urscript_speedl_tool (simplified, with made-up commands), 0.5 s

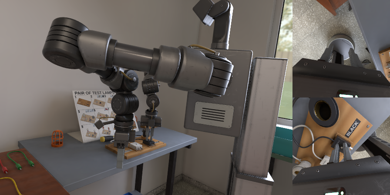R 48 352 1047, 0 100 0, 100 0 6, 13. L -64 320 676, 0 100 0, -3 0 100, 50. Base. Camera 403, 1 12 99, 100 -9 0

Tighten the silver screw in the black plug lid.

right: speedl(in_tool([-0.004, -0.007, -0.001, -0.01, 0.00, -2.07]), a=5)
right: rq_move(225)
left: speedl(in_tool([0.000, 0.000, 0.000, 0.00, 0.00, 0.00]), a=5)
left: rq_move(139)
set_base([0.000, 0.000, 0.000])
